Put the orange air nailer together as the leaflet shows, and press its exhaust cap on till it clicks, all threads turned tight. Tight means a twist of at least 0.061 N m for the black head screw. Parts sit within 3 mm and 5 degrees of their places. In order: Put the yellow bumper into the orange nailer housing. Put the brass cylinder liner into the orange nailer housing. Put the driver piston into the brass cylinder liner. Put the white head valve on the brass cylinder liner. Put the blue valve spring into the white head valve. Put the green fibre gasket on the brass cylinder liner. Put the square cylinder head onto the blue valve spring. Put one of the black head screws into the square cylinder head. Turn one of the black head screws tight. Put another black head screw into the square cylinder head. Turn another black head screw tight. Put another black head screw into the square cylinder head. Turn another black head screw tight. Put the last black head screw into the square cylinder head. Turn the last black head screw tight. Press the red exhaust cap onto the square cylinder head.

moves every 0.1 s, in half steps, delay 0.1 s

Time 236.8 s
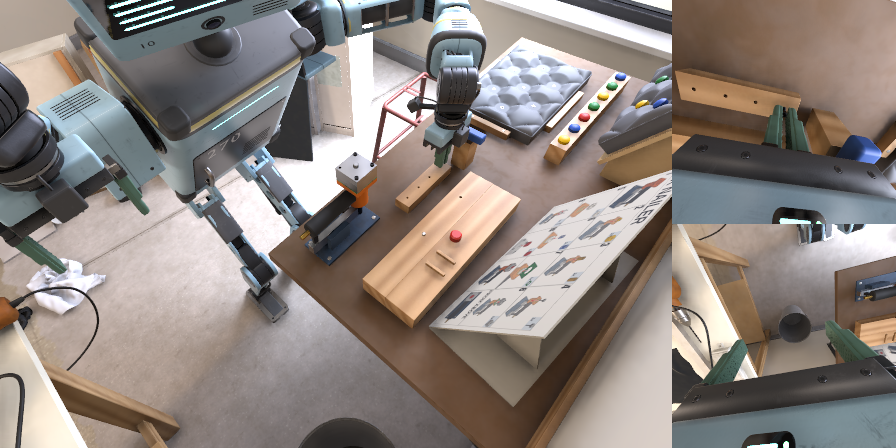C555 R412611323499600499570501572110e340570343 L547686422500600500569500572007e549625499

L499454501
L494456497
L486456491
L468452481
L450448474
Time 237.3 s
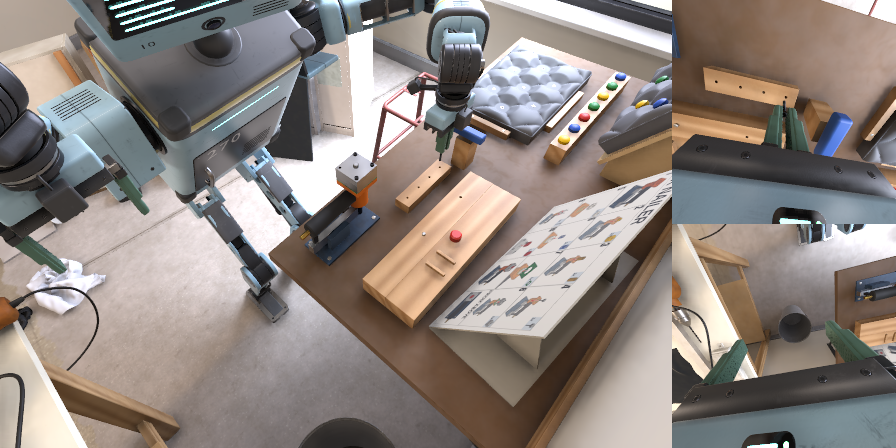C555 R412611323499600499570501572110e340570343 L546674422500600500569501572007e549620498

L437444466
L431442463
L430440462e501460443
L430440462e497454442
L430440462e493452440
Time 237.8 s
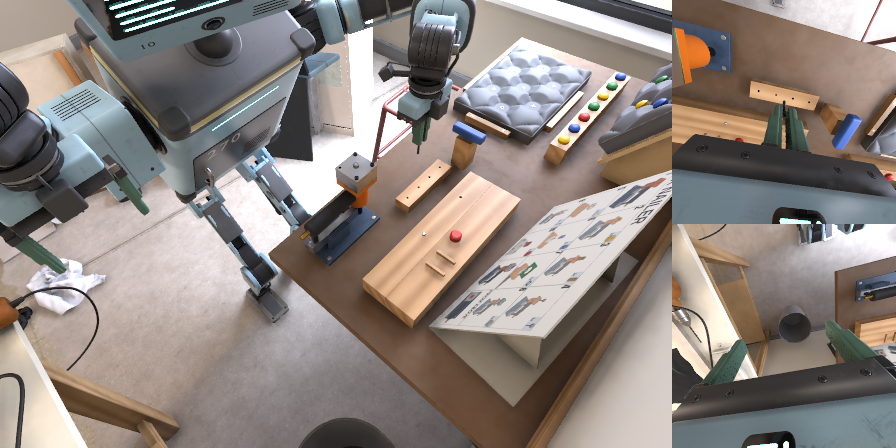C555 R412611323499600499570501572110e340570343 L530659413500600500569500572007e550612487

L431440463
L431440463
L430442462
L429446460
L426454460
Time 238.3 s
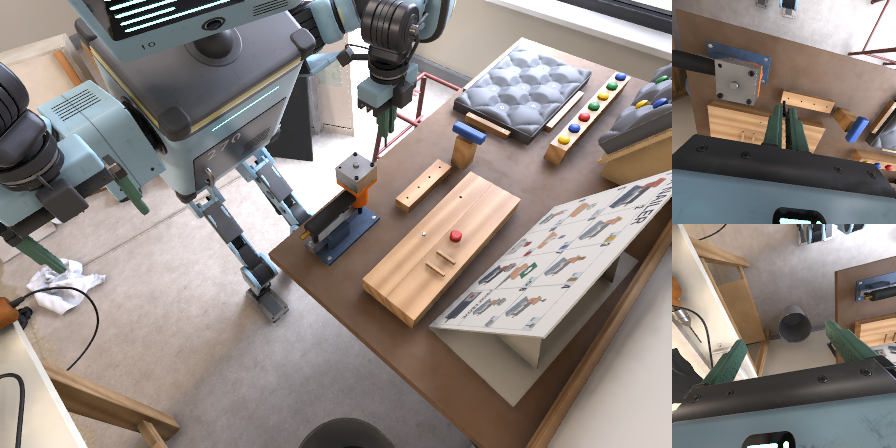C555 R412611323499600499570501572110e340570343 L511642403500600499569500572007e546599470

L422470459501500499500e467458429
L424490459e466466430
L441510468e475482449
L462524481e489502466
L483524491e499508484
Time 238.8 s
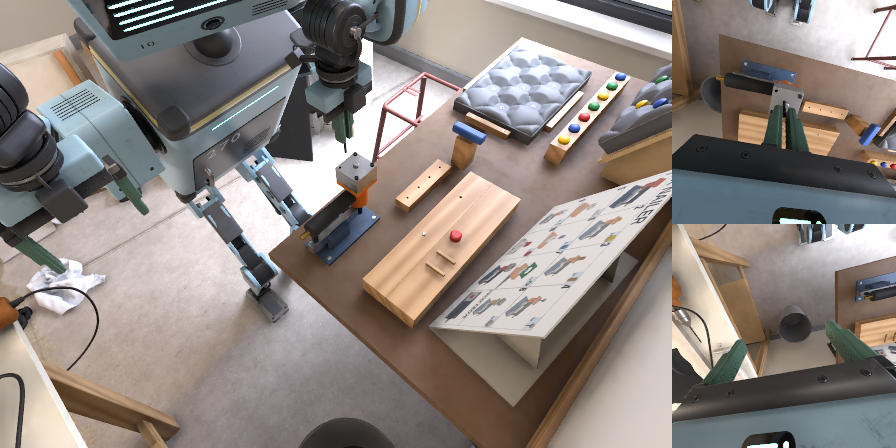C555 R412611323499600499570501572110e340570343 L491636392501600500569499572007e538590452

L494518497
L500508500
hold
hold
hold
hold
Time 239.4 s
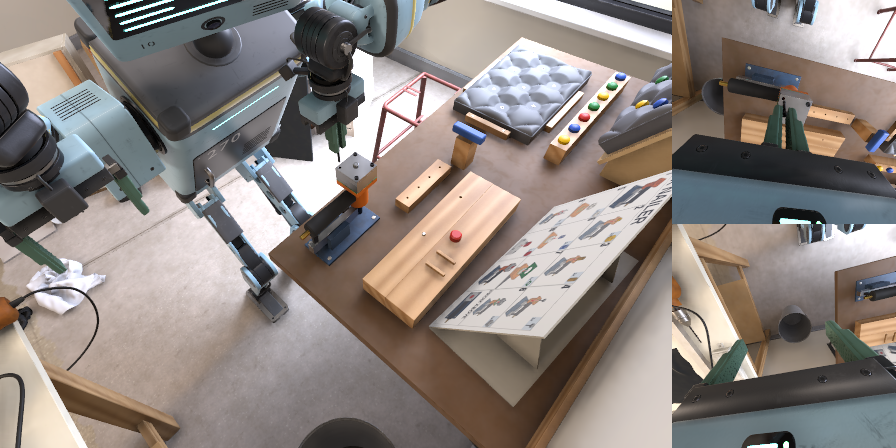C555 R412611323499600499570501572110e340570343 L489640391500600500569500572007e538591449

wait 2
L501510499
L500520497
L500518497
L500512500
L500510500
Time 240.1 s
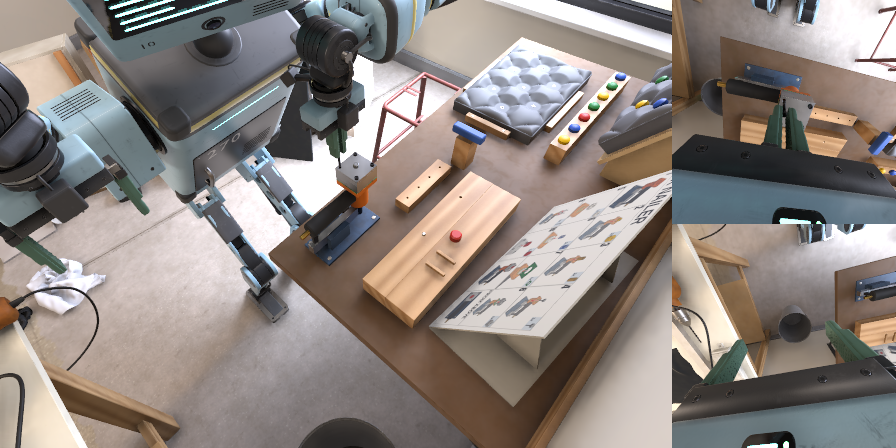C555 R412611323499600499570501572110e340570343 L489643391500600500569500572007e538593449

L500508500
L500504500
hold
hold
L500514500
L500528500
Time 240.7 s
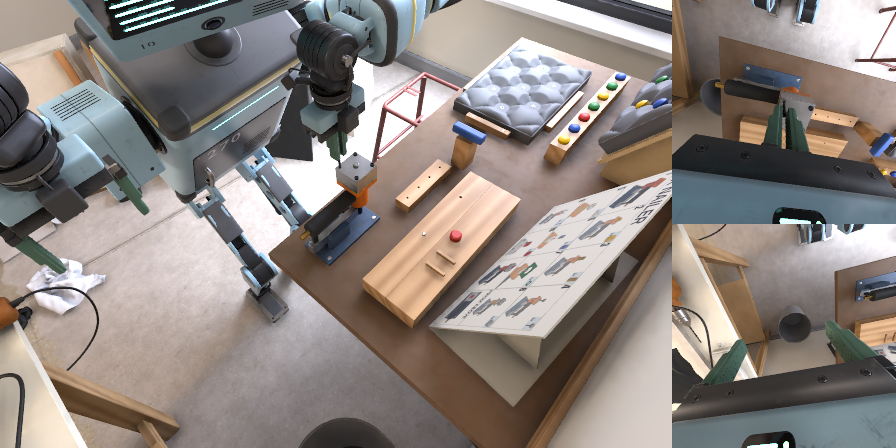C555 R412611323499600499570501572110e340570343 L489645391500600500569500572007e539594448

L500534500
L500530500
L500520500
L500512500
L500508500
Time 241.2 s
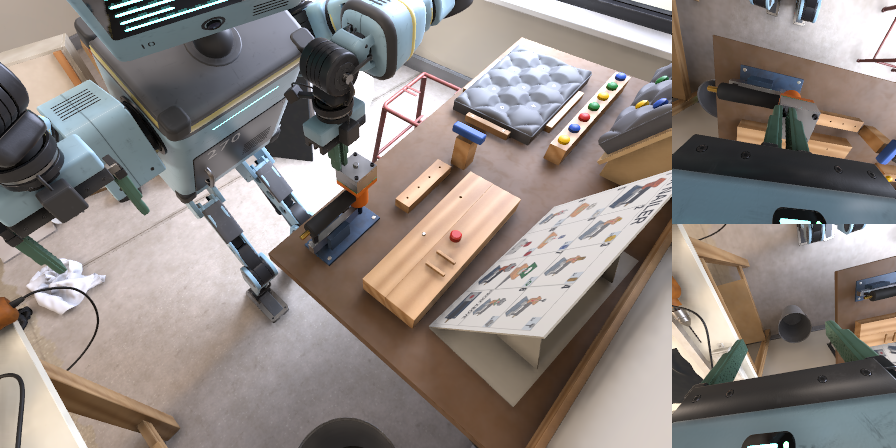C555 R412611323499600499570501572110e340570343 L489652391501600500569500572007e540597448

L500508500
hold
hold
L500504500499542501500e503508500
L500504500499584501500
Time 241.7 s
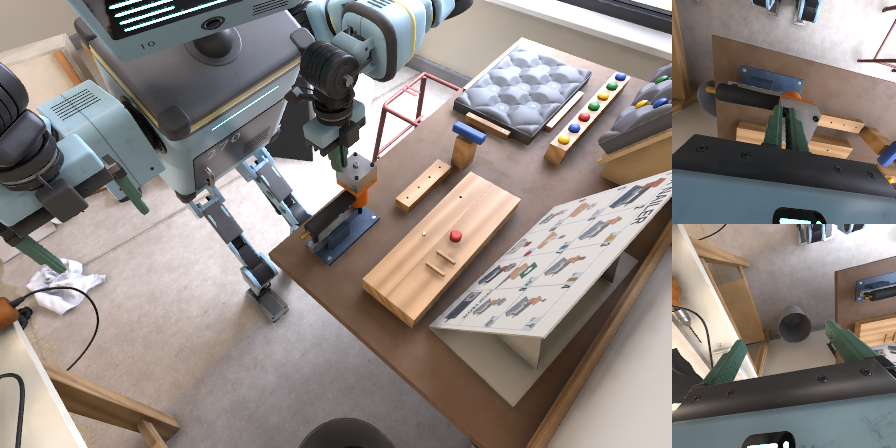C555 R412611323499600499570501572110e340570343 L489653391500600500571500570007e540598447

L500504500500602500500
L500504500500604500500e504524490
L500504500500604500500
L500504500500604500500
L500504500500604500500
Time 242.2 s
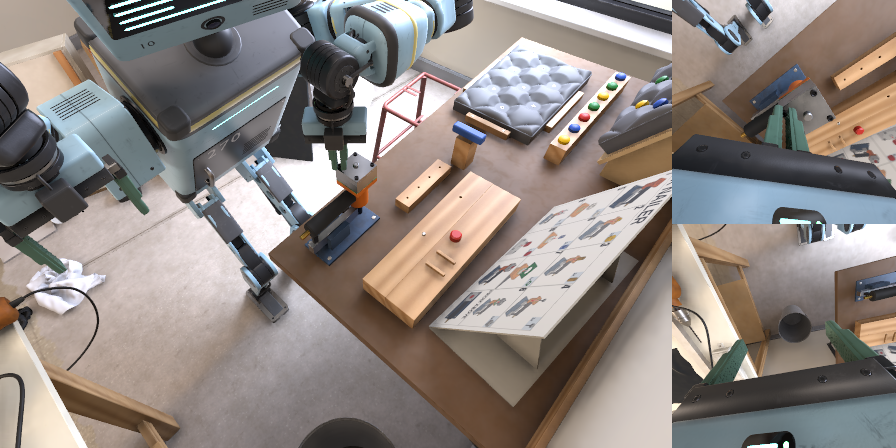C555 R412611323499600499570501572110e340570343 L489653391500600500599500484007e542604446

L500504500500604500500e504524493
L500504500499604501500
L500504500499604501500
L500504500500604500500e500518492
L500504500500604500500
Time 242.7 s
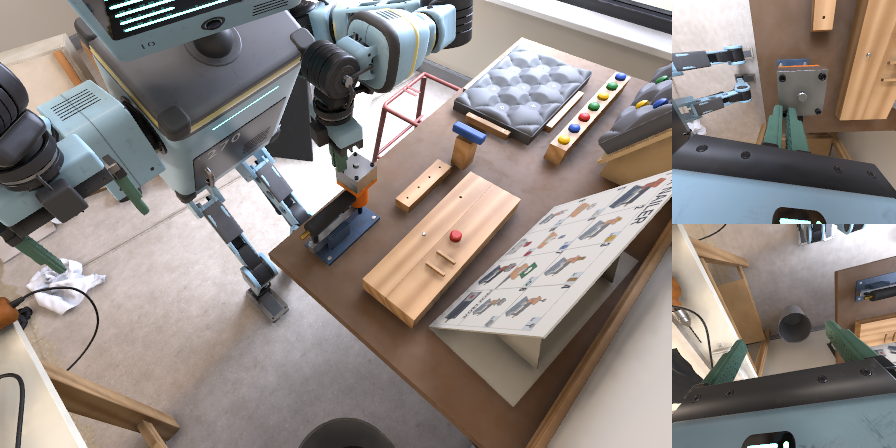C555 R412611323499600499570501572110e340570343 L489653391500600500543500410007e543611444

L500504500500604500500
L500504500500604500500e502522493
L500502500499604501500e500496503
L500502500499604501500e499494501
L500500500499604501500
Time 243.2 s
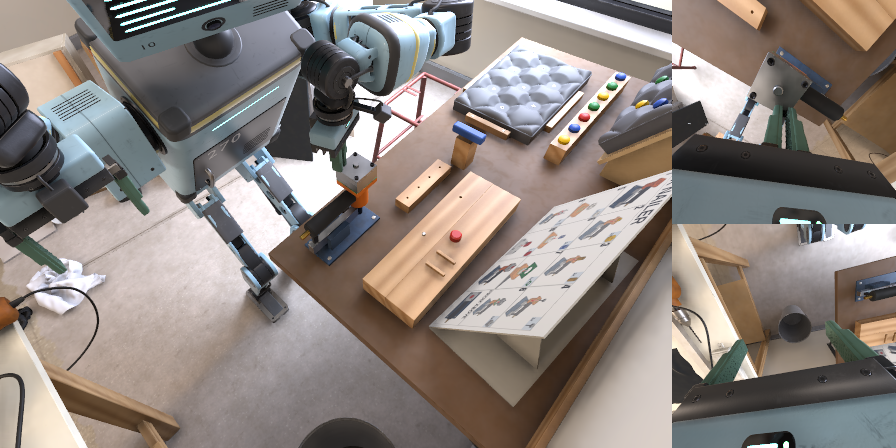C555 R412611323499600499570501572110e340570343 L489653391500600500450500413007e543614443

L500500500499604501500e499494501
L499498499499602501500e499490501
L499498499497602500500
L499496499499602501500e500500500
L499496499499596501500e500486506
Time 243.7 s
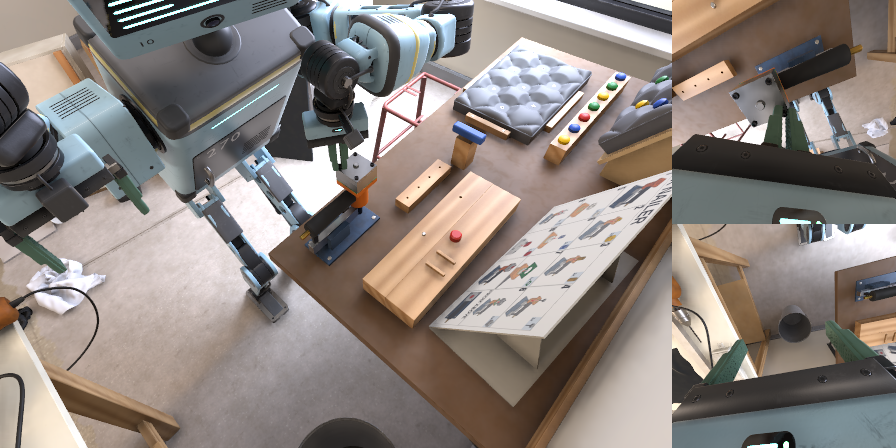C555 R412611323499600499570501572110e340570343 L489653391500600500400500501007e543614443

L499496499499560501500
hold
hold
L499496499500500500500
L499496499500500500510
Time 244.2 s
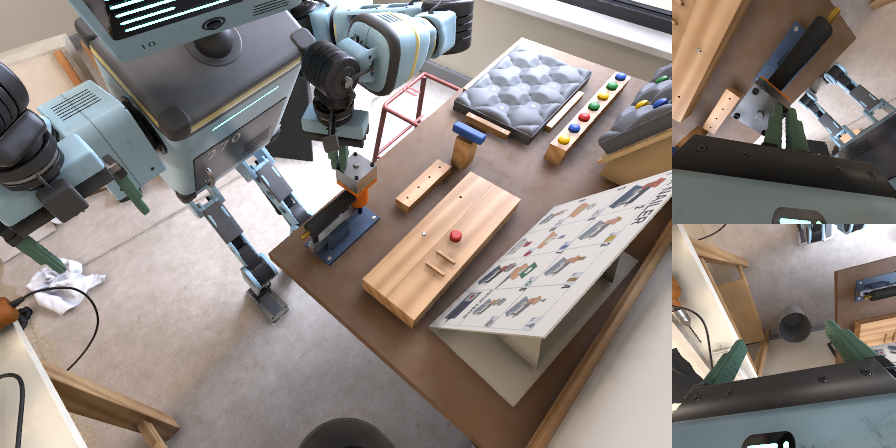C555 R412611323499600499570501572110e340570343 L489653391500600500404500527007e543613443

L499496499500500500507
L500498500
hold
L501500501500492500500
L501502501500454500500
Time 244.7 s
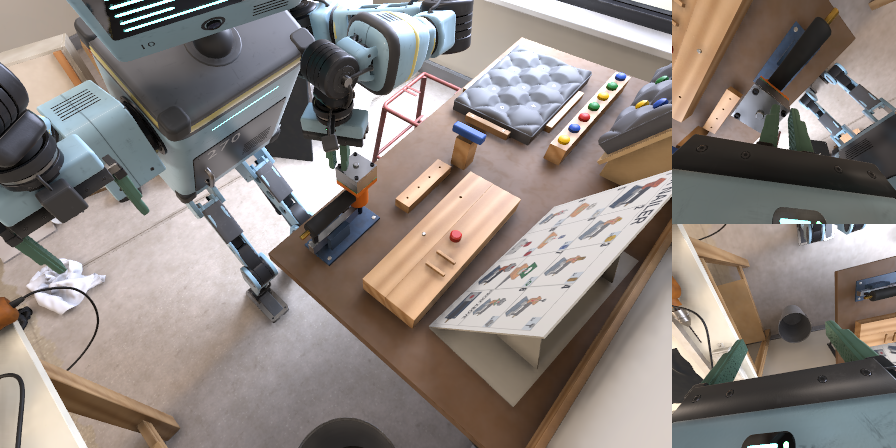C555 R412611323499600499570501572110e340570343 L489652391500600500404500527014e543613443

L500502500500416500500e500482508
L499502501500398500500
L500502503501392499500e496474507
L501502501501392499500
L500500500501394499500e497470511
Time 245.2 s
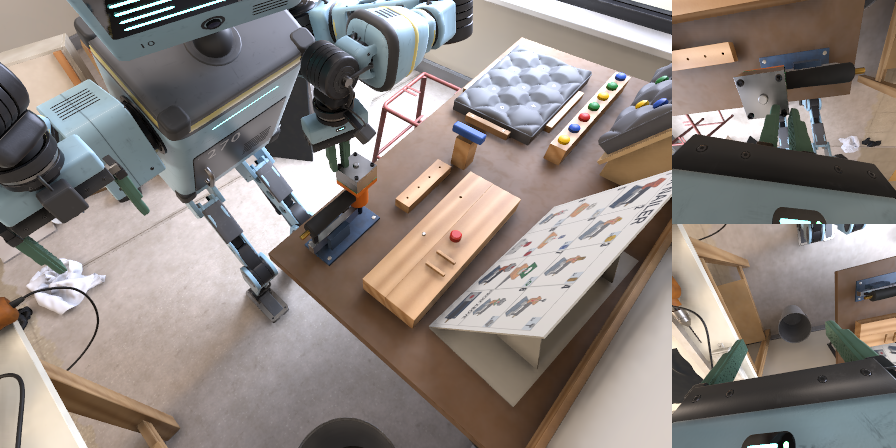C555 R412611323499600499570501572110e340570343 L489653391500600500415500448014e543609444

L500500500500392500500
L500500500500392500500
L500500500501392499500e494476506
L500500500501394499500
L500500500500394500500e491470508
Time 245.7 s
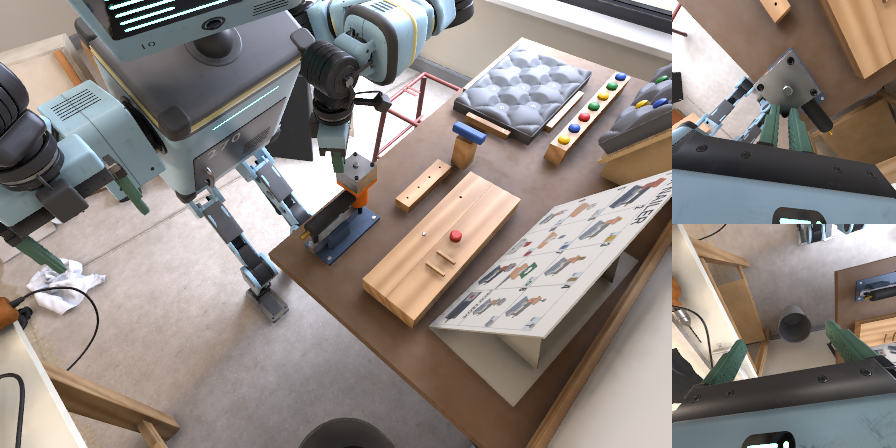C555 R412611323499600499570501572110e340570343 L489653391500600500499500400014e541602447

L500500500500392500500
L500500500500392500500
L500500500500394500500e489470508
L500498500501394499500
L500498500503392500500e487468507
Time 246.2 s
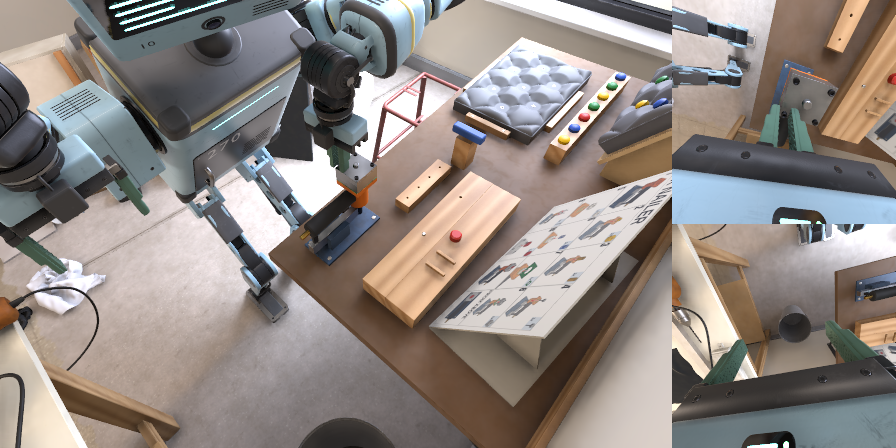C555 R412611323499600499570501572110e340570343 L489653391500600500584500445014e539594449

L500500500500392500500
L501500499500394500500e484468510
L500500500500394500500
L500500500500392500500
L500500500500392500500e480466508
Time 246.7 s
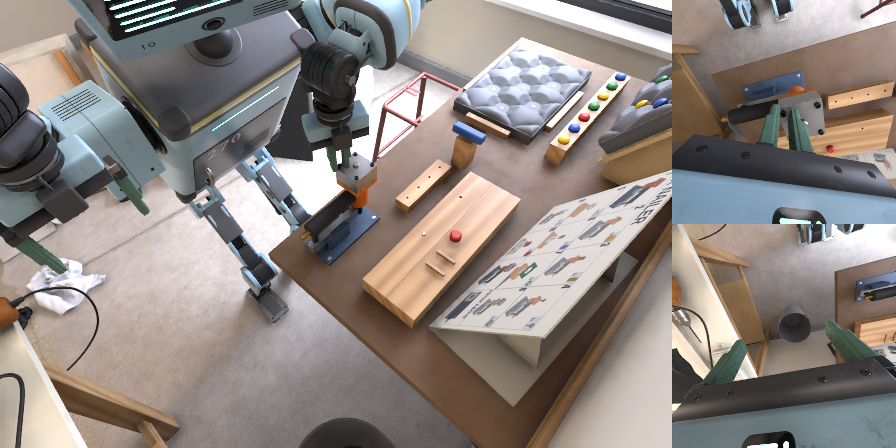C555 R412611323499600499570501572110e340570343 L489653391500600500591500542014e535586451

L500500500501394499500
L500500500501396499500e491486503
L500500500500396500500e504502501
L501500501500398500500e503502503
L500500500500402500500
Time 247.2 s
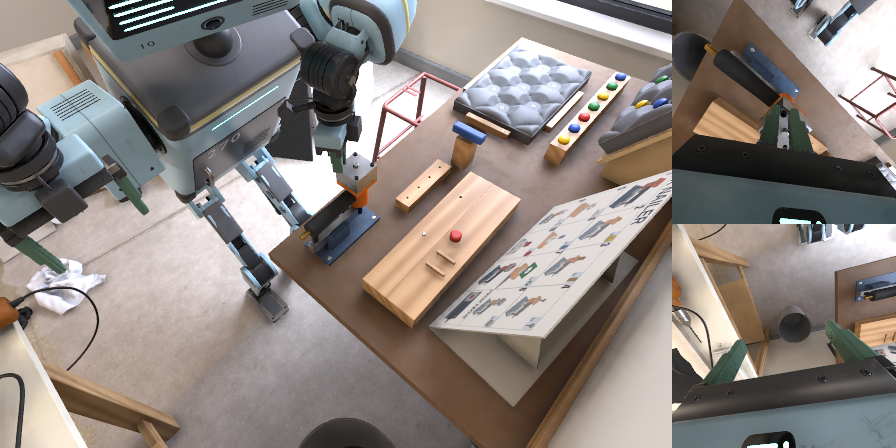C555 R412611323499600499570501572110e340570343 L489653391500600500515500599014e532580452

L500500500500432500500
L500498500500472500500
hold
L500500500500500500486
hold
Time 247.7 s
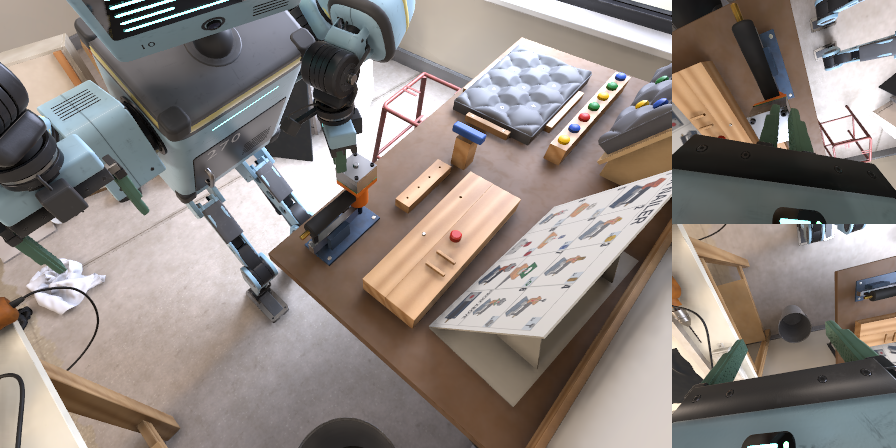C555 R412611323499600499570501572110e340570343 L489653391500600500475500597014e530578452

hold
hold
L500500500500504500500
L499500501500538500500e527540491
L499500501500580500500e546572484
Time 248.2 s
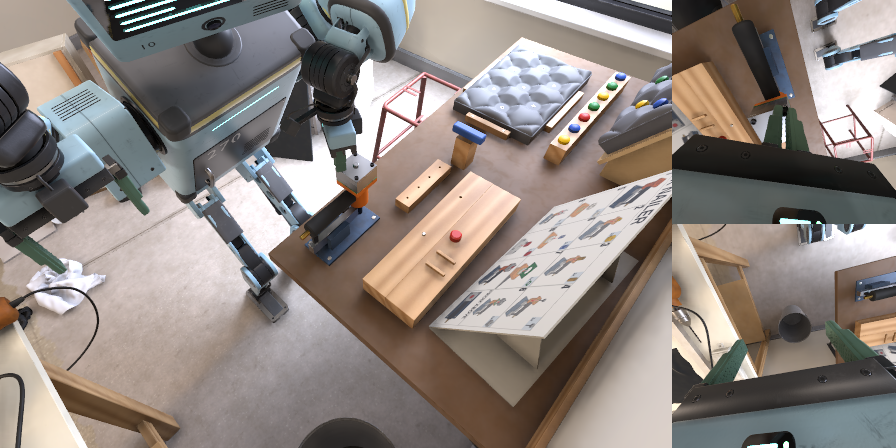C555 R412611323499600499570501572110e340570343 L489653391500600500480500598007e530579452

L499500501500604503500
L499500501500610503500
L499500501500608500500e514532492
L497500503500608500500
L497500503500610500500e510528493
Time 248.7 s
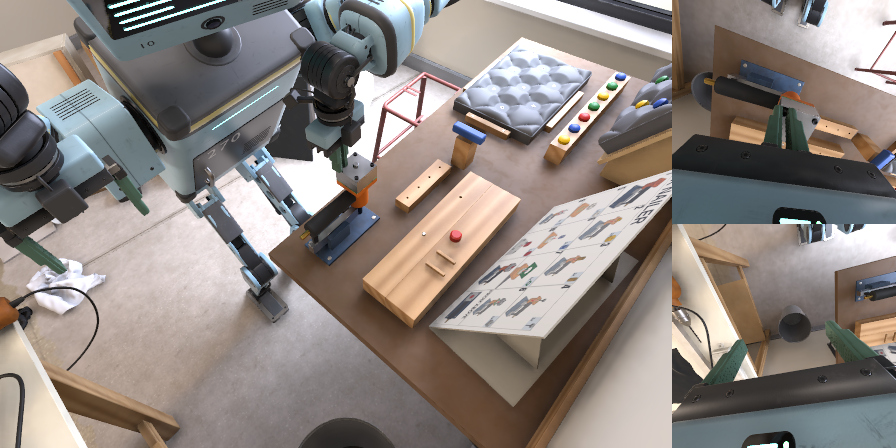C555 R412611323499600499570501572110e340570343 L489653391500600500568500573007e538593449

L499500504501610501500
L499500504501608501500e511530495
L499500504500608500500
L499500504500608500500e506520494
L500500503501606501500e503510497
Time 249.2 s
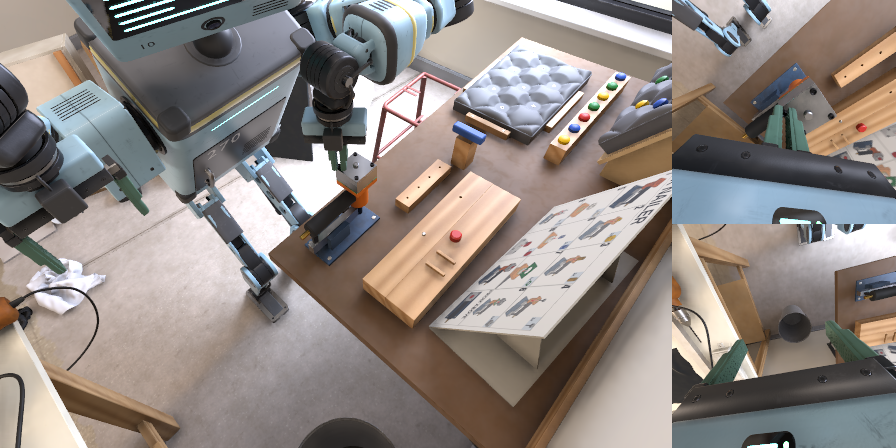C555 R412611323499600499570501572110e340570343 L489653391500600499598500480007e541601447

L500500503501606501500
L500500503500608500500e506522494
L500500503500608500500
L500500503500608500500e506524494
L501500501500610500500
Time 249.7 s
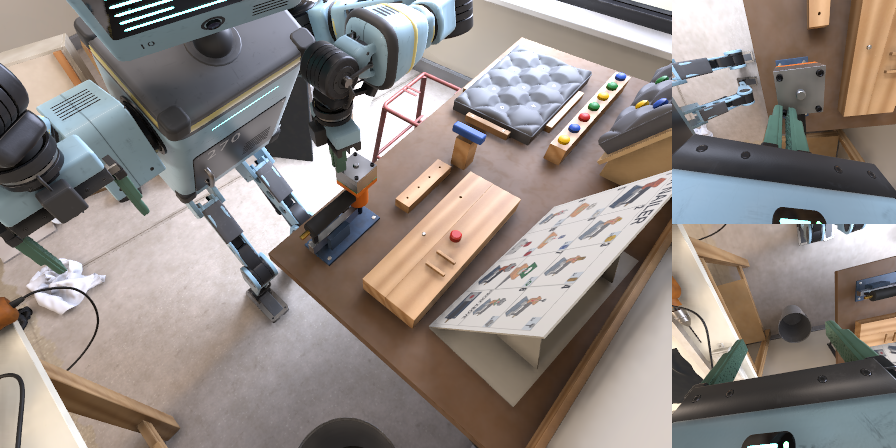C555 R412611323499600499570501572110e340570343 L489653391500600500536500407007e542606445

L501500501500610500500e504520496
L501500501499608501500
L501500501499608501500
L501498501499608501500
L500498500500610500500e500518492
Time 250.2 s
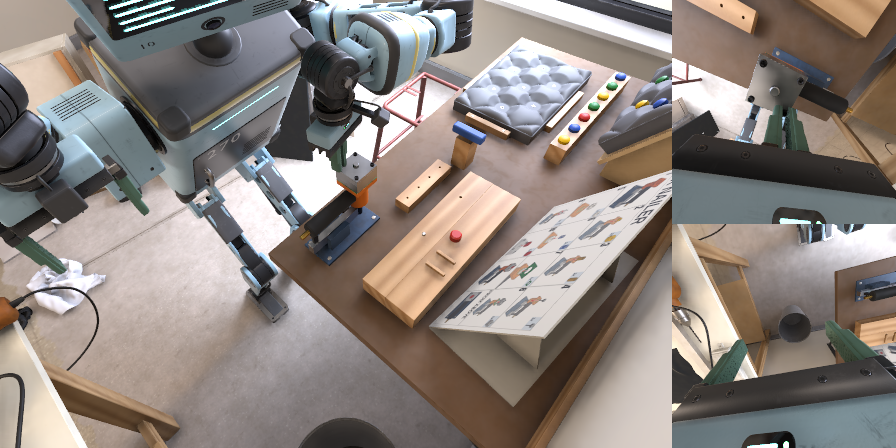C555 R412611323499600499570501572110e340570343 L489653391500600500439500421007e543613443

L500498500499610499500
L500498500497608500500
L500498500499608501500e500520494
L500498500499608501500
L499498499499576501500
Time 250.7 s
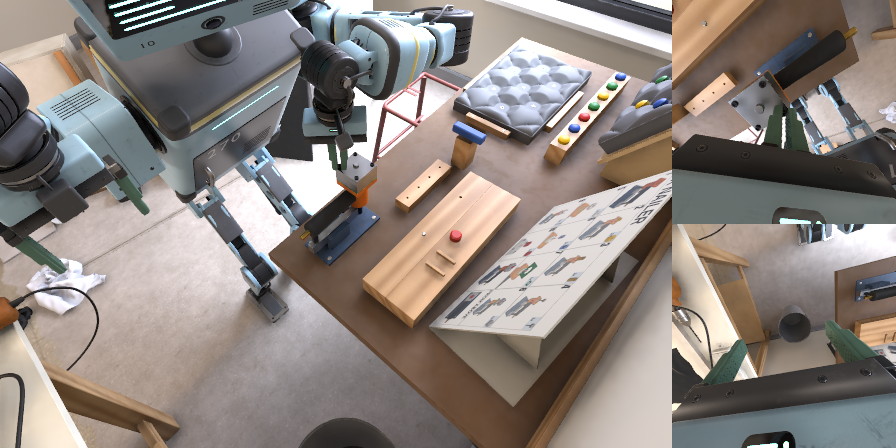C555 R412611323499600499570501572110e340570343 L489653391500600500401500511007e543619441

L499498499500532500500
hold
hold
L497498500499500501510
L497498500499500501507
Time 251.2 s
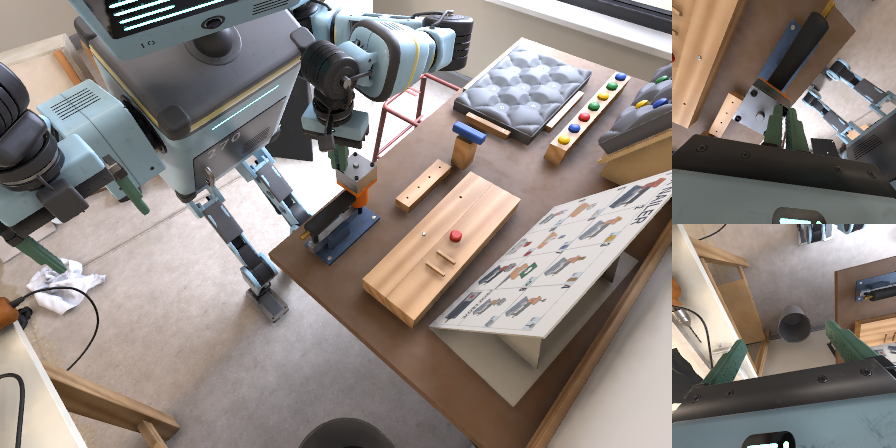C555 R412611323499600499570501572110e340570343 L489653391501600500406500535007e543621440

hold
hold
L501500499501486501500e501480507
Re500502500 L501502499503446500500e501456516
L501500501501410499500
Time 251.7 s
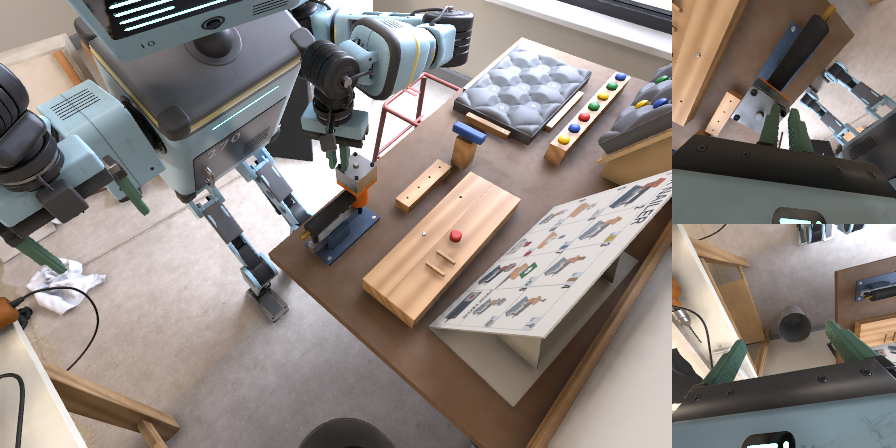C555 R412611323499600499570501572110e340570343 L489653391500600500403500526014e543619441

L499500501501394499500e501470513
L499500501500392500500
L501500499500392500500
L501500499501394499500e498478507
L500500500501394499500
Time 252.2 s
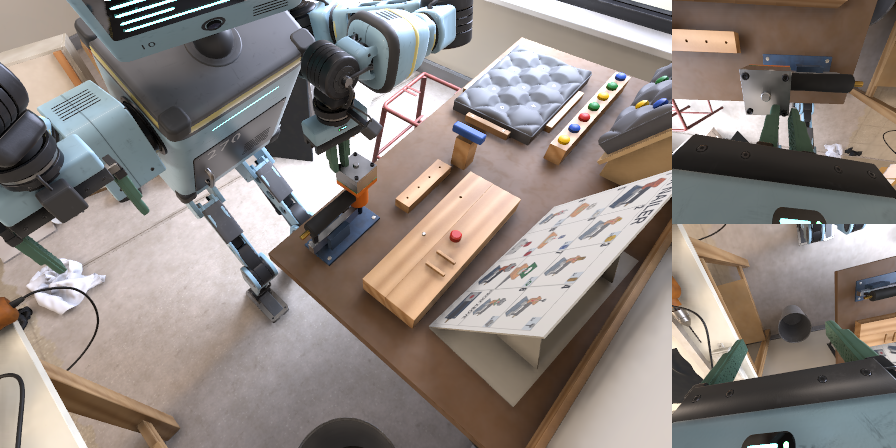C555 R412611323499600499570501572110e340570343 L489653391500600500425500434014e543611444

L499498501500392500500e496470510
L500500500500392500500
L503500500501394499500
L500500500503394500500e496476507
L500500500500392500500e496480507
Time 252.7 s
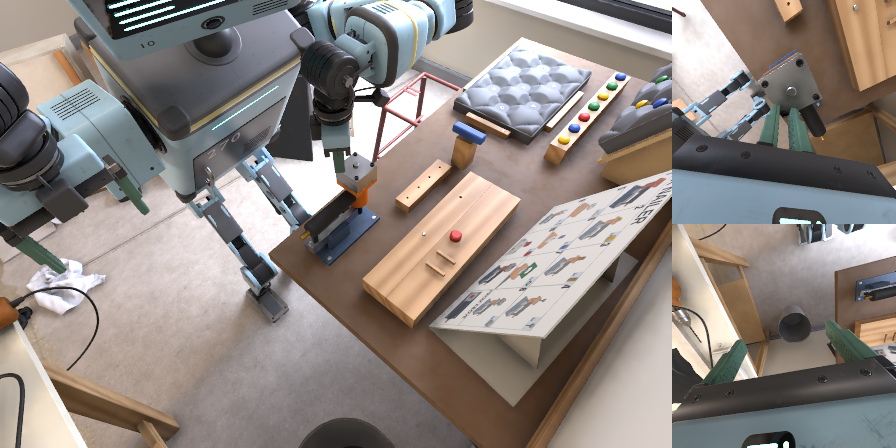C555 R412611323499600499570501572110e340570343 L489653391500600500515500401014e542604446

L500500500500392500500
L500500500500394500500
L500500500501394499500
L500500500501392499500e493474507
L500500500500392500500
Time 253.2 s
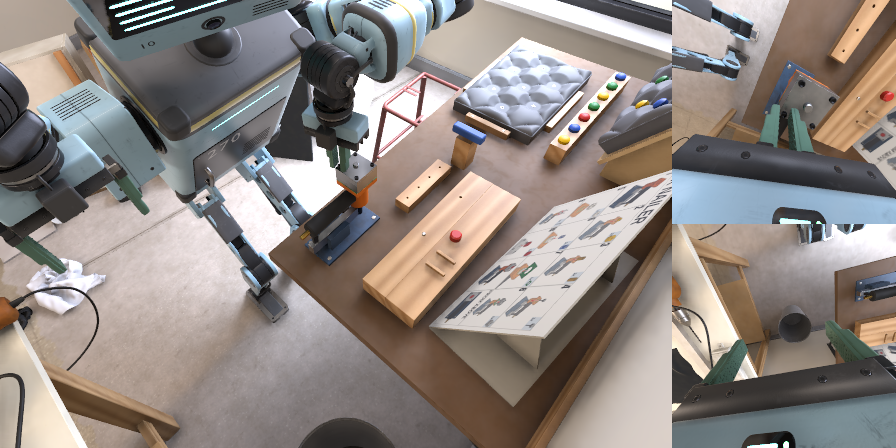C555 R412611323499600499570501572110e340570343 L489653391500600500592500460014e540599447

L500500500500392500500e491470511
L500500500501394501500
L500498500500394500500e486468508
L500500500501392499500
L500500500501392499500e484466507
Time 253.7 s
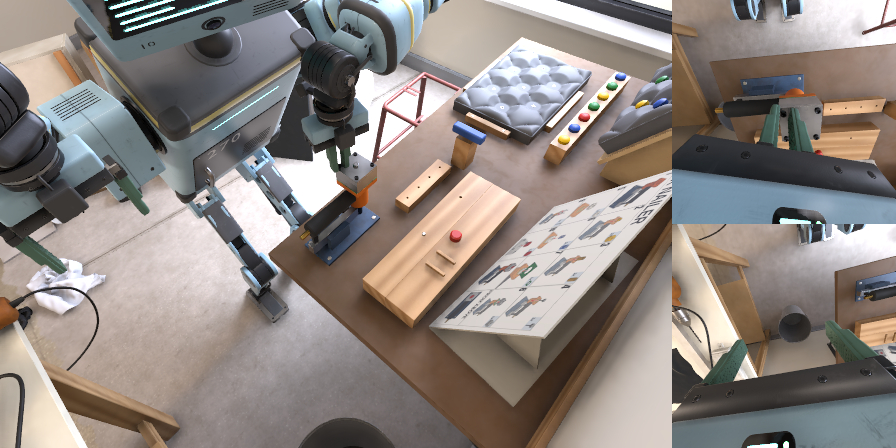C555 R412611323499600499570501572110e340570343 L489653391500600500583500556014e538591450

L500500500500394500500
L500500500500394500500e481466510
L500500500500392500500
L500498500500406500500
L500498500500446500500
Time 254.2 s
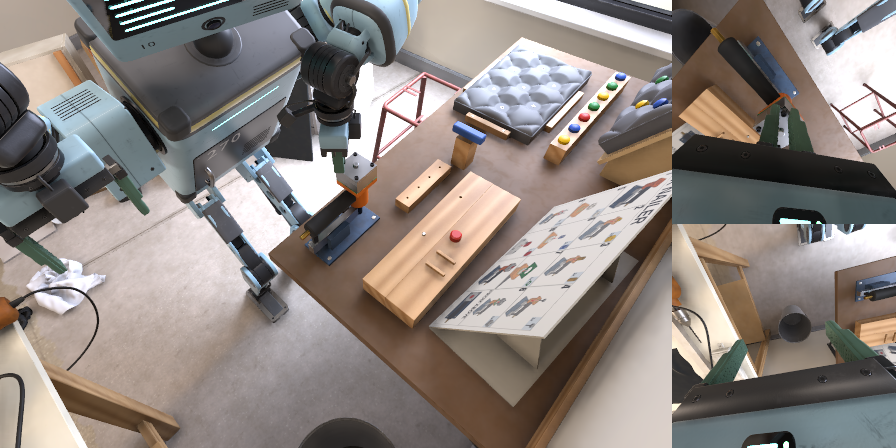C555 R412611323499600499570501572110e340570343 L489653391500600500498500600014e533582451

hold
hold
L500500500500500500486
hold
hold
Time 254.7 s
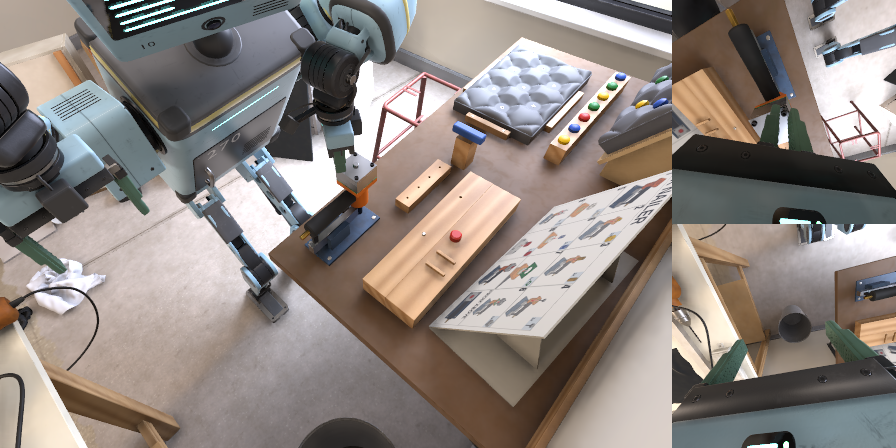C555 R412611323499600499570501572110e340570343 L489653391500600500483500598007e532580452

hold
L500502503500514500500
L499502501500556500500e533554488
L499500501500592500500
L499500501500606503500
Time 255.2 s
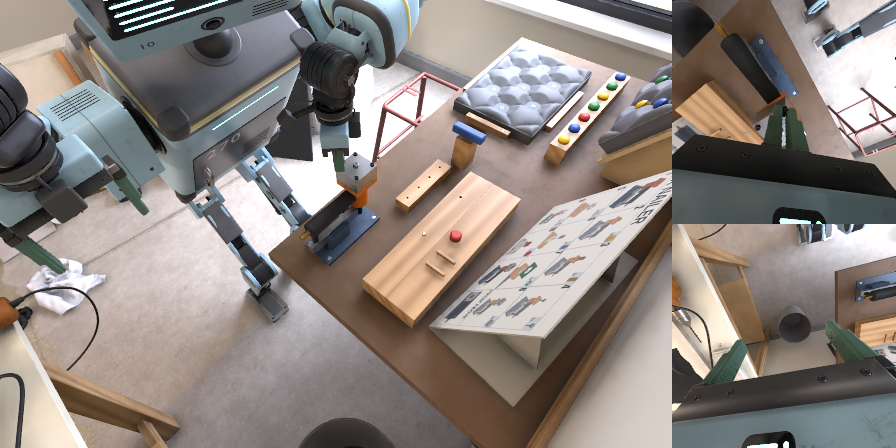C555 R412611323499600499570501572110e340570343 L489653391501600500510500600007e534585451

L499500501501608501500
L499500501500608500500
L499500501499608501500
L500500503500608503500e510530493
L500500503501608501500
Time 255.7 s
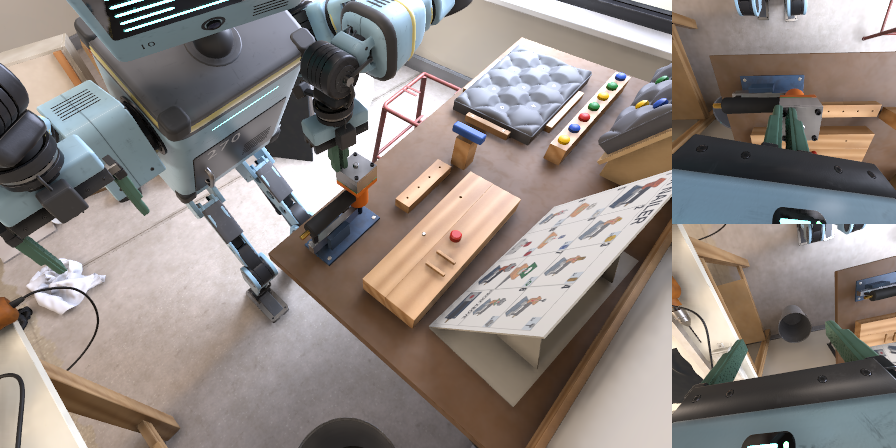C555 R412611323499600499570501572110e340570343 L489653391500600500590500544007e540597448

L500500503500608500500
L500500503500608500500e503514494
L500500503500604500500
L500500503500604500500e504516496
L500500503500606500500
